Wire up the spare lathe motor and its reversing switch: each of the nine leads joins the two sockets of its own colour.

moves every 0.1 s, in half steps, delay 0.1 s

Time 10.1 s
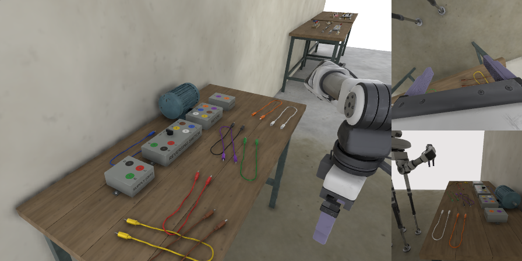C532 R568604330501600500433501426110e592566415

hold
B503499501
B511497504
B523494509
B535491514
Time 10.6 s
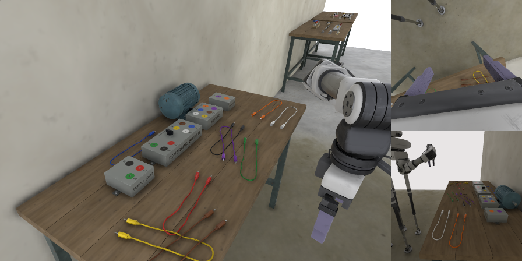C532 R567604331500600501433501425110e591566416

B546489518
B554487520
B561486523
B565485524
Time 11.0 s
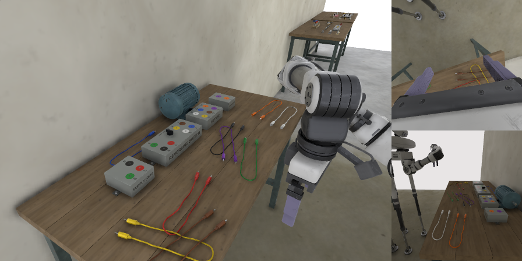C532 R555604341500600500437501422110e576566426

B566484525
B565484525
B563485525
B559486523
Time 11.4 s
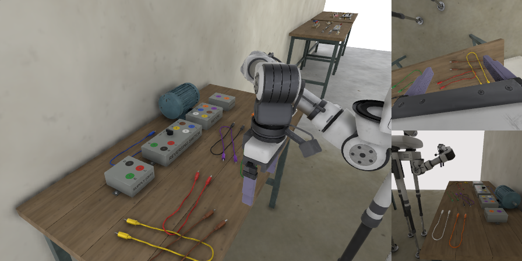C532 R537604354501600500443501418110e552566440

B552488520
B543490516
B532492512
B521494508
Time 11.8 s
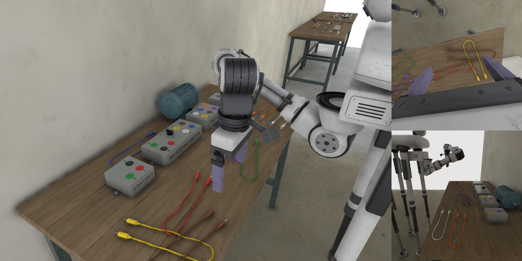C532 R523604363501600500448501415110e532566450

hold
hold
hold
hold
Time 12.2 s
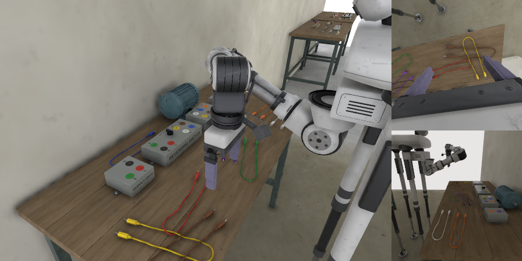C532 R521604364501600500449501414110e527566452

hold
hold
hold
R493504516501506502460
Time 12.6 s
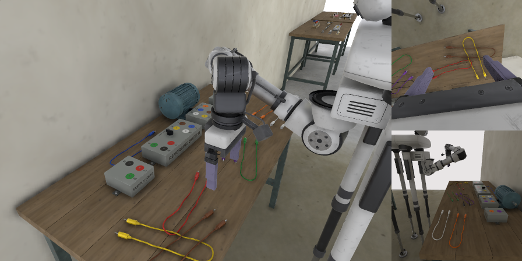C532 R521604364500600500449501414110e527566452

R483508535505512504460
R471514560508520507460
R464518575509526509460
R458522590510532510460
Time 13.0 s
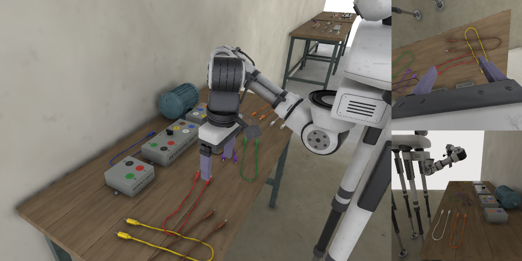C532 R516606373497600504440502420085e530566457

R453524597513534511467
R453524600515534510500
R453524600517534509500
R453526600516534507500
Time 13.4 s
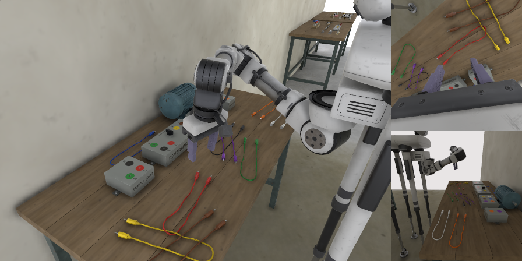C532 R507611393492599515423503437052e540567468

R453526600517534506500
R452526598517534506500
R453526597519534505500
R453528597518534504500
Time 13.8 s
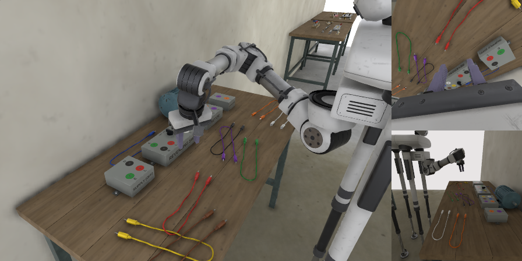C532 R497617413493596528409506458045e547567474

R453528597517534502500
R453528597517534502500
R455528596517532502500
R455530596516532500500
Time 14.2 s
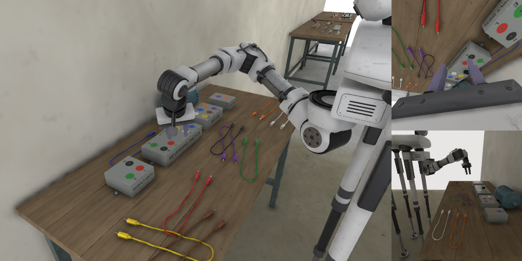C532 R487623434501591541402509483045e549567476

R454530594517532497500
R453532593517532497500
R455532592517532497500
R455534592516532496500
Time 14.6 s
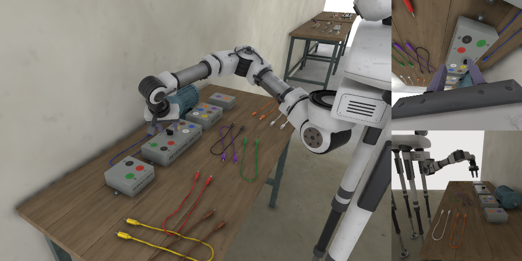C532 R478629454513586550401511507045e546570475

R457536591515530494500
R456540589515530494500e455520468
R457540588514530492500e449526462
R456542584514530492500e441542455
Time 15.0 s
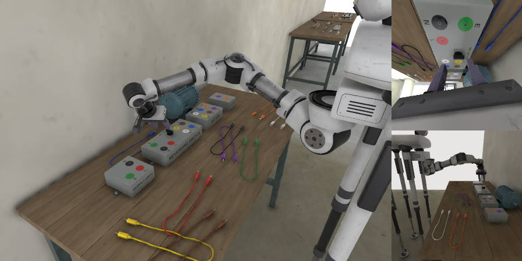C532 R469637474529579554406513531045e539575471

R458548581513530490500e437550444
R464550571511526491500e436558439
R471546555510520494500
R483544535507514496500
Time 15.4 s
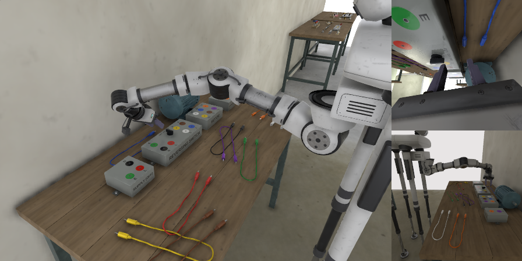C532 R461645490545572553415515551045e526585460

R489538518503508498500
R494522506
hold
hold
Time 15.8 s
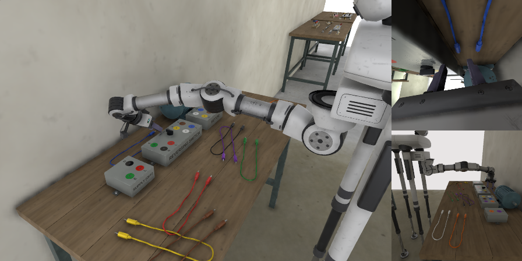C532 R459651494549570552418515556045e520595454

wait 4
R499502498
hold
hold
R505512513499502498482
R509524525499502498477
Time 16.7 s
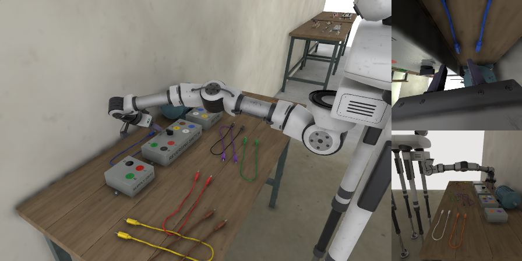C532 R459651494548570553418515556045e520595454

R510534526
R507544526
R507554521
R506538506
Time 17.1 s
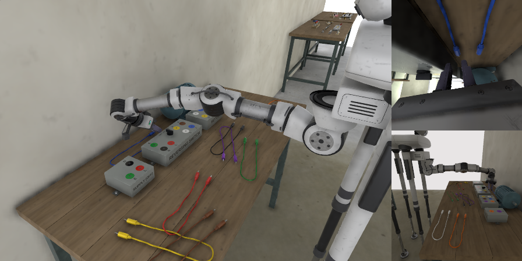C532 R461656497550570551419517557022e519599454

R504528500
R503520501
R500510500
hold
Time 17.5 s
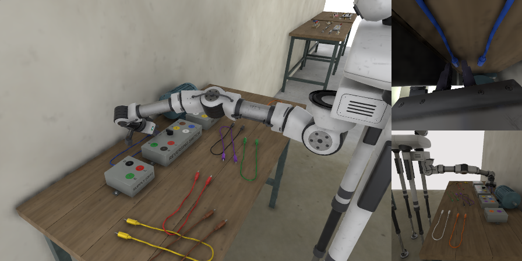C532 R462663498549570552419516556022e520601455

R499500498500500500479
hold
R500500500
hold
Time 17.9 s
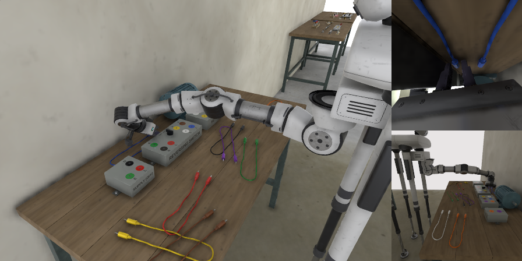C532 R462663498549570552419516556021e520601455

hold
hold
R500498500
R501480502
R501462502501502502500
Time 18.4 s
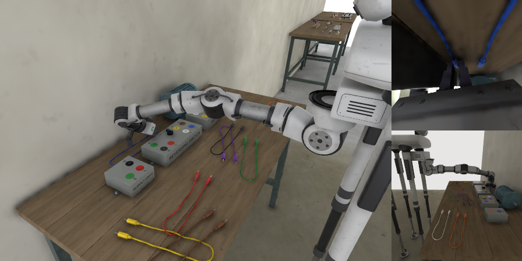C532 R462663498549570552419516556012e520601455

R504452503493506508500
R505452504484512513500
R509450509478518519500
R510450510478520522500
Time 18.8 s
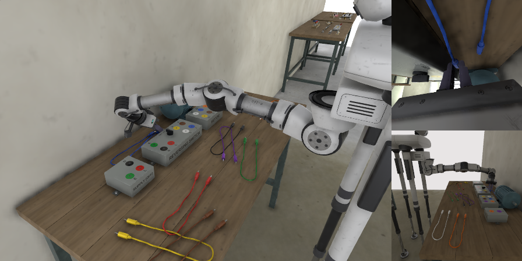C532 R463654498548575546420514559012e523595459

R515450515477520524500
R518452515477518524500
R522456522477518524500
R525460525478518526500
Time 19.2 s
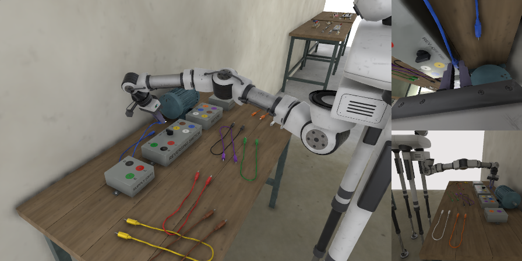C532 R465644501539588527427512567012e531587468

R529464527478520526500
R531468531479520528500
R533474534479518528500
R536478535482518529500
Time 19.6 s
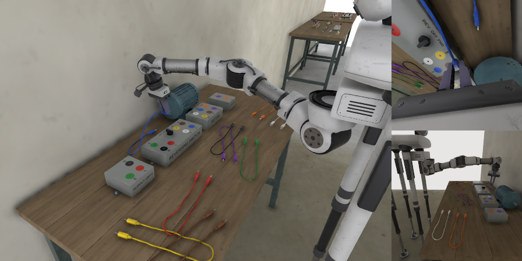C532 R471637506524597508435510575012e545581478

R537482537482518529500
R539486538483518530500
R539492538483518530500
R539494538484518532500
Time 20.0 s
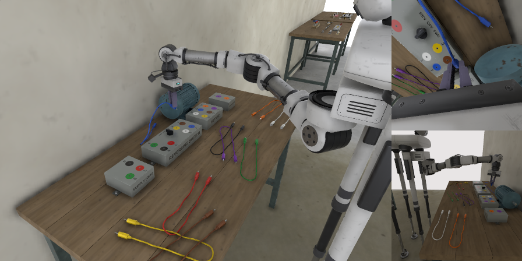C532 R479633514503600493443507582012e562580489

R538496539485518531500
R539498540485518531500
R540500539486518533500
R540502539488516532500
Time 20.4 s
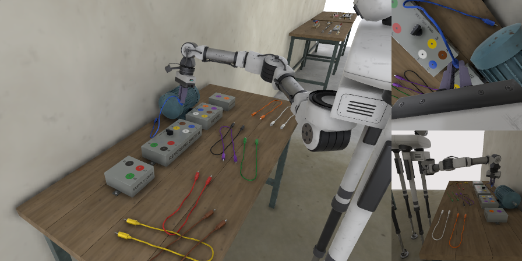C532 R487632522480596483453505588012e582584495

R540502539489516534500
R540502539489516534500
R540504539489516534500
R539506538491516533500
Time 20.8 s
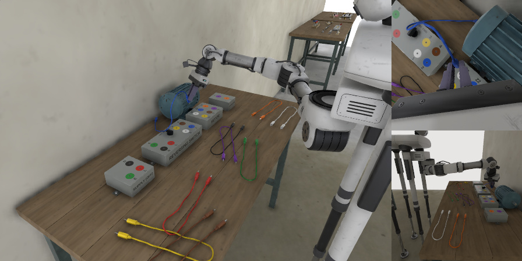C532 R495633530455587480463503593012e600592498

R537510537492516532500
R536510535495514528500
R536516535497508520500
R536522535499504510500
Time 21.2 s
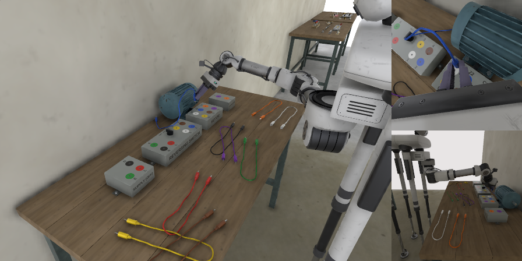C532 R503634538435573481473501596012e615604497

R527532528
R517534518
R509524509500500500500
R504508503
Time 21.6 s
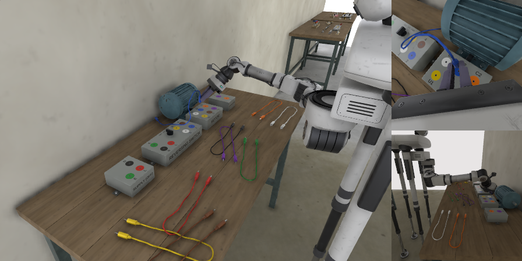C532 R508640543431570482474500597012e618609496

hold
hold
R500508496
R501516493
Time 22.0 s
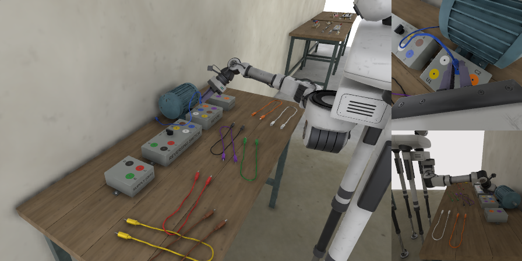C532 R509641544431570482474500597012e618610496

R502522495
R501524497
R502520499
R500516500
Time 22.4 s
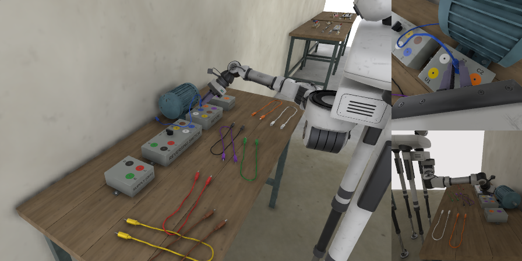C532 R509645543431570482474500597012e619612495

R500514500
R500518500
R500524500
R500532500
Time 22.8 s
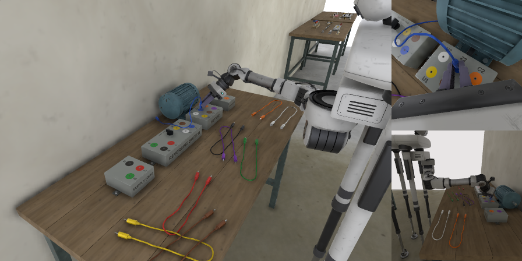C532 R509648543431570482474500597012e619614495

R500534500
R498540501
R497538499499500494500
R497530499
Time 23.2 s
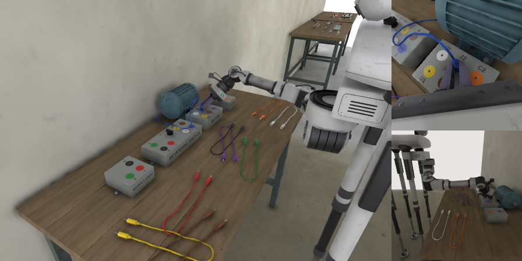C532 R509650542429568482474500597012e620616495

R498522501
R498512501
R498502501
R500496500
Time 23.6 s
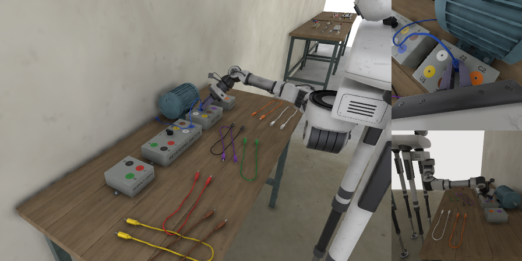C532 R509650543430569481474500597012e619616495

hold
hold
R500496500500500500512
hold
hold
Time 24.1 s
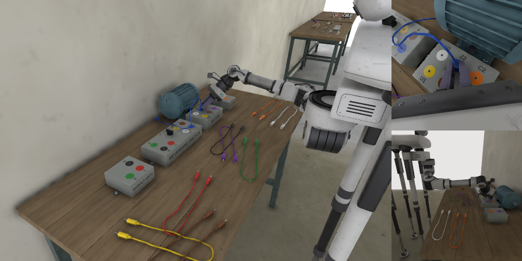C532 R509650543431570481474501597012e619614495

hold
R500498500
hold
R505494502
R519484505
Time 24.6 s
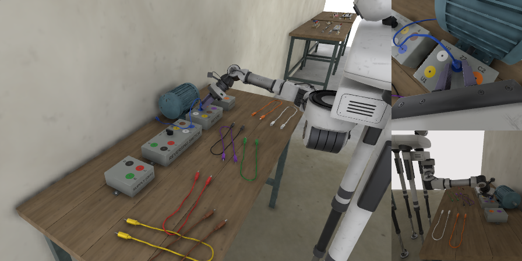C532 R509649543431570481474501597024e619614495

R529472507
R530464504500502500500
R520460498502506495500
R503458489502514487500e517446497
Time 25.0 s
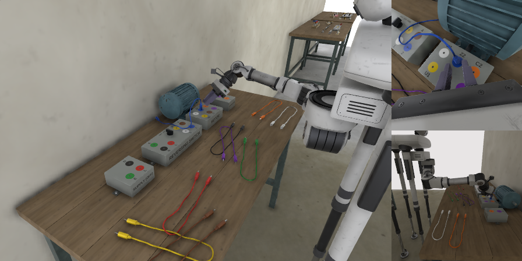C532 R514644544431570482475501597024e622612495

R481462478504522482500e507430501
R465472469503528477500
R452486463501530477510
R445492462501530477500
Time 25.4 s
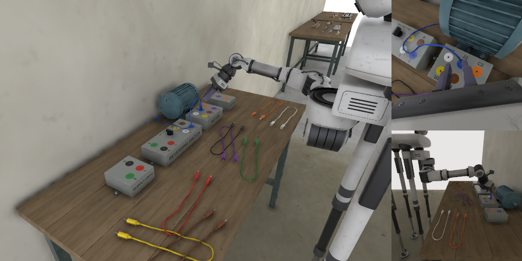C532 R511637540438578493489500599024e624599495

R442498461500528475500
R443500463498530476500
R443504463496530477500
R443508463496530477500
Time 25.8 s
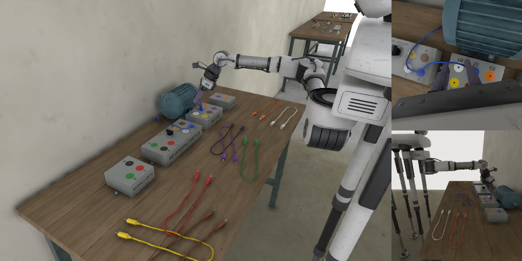C532 R500636532452588504510501599034e612584496

R443510463495530475500
R444512465494530476500
R446516464492530477500
R446520464490528478500
